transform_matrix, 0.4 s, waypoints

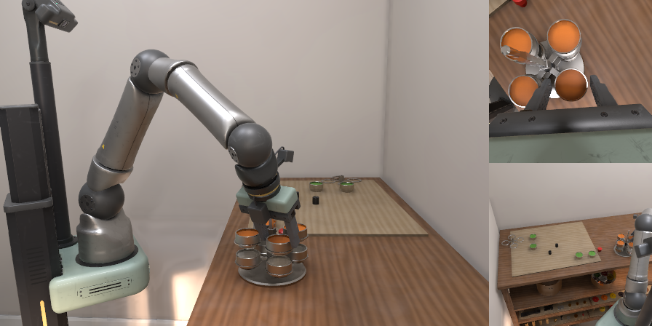R 325 -442 101, 37 20 -91, 46 -89 0, 62. Base. Camera -73 -1094 406, 44 88 -19, 89 -45 -3
matrix: 0.803 0.464 0.375 0.325 0.419 -0.886 0.199 -0.442 0.424 -0.002 -0.906 0.101; gripper: 0.062
base: 0.000 0.000 0.000

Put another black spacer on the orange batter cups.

matrix: 0.803 0.463 0.375 0.325 0.419 -0.886 0.197 -0.445 0.423 -0.001 -0.906 0.121
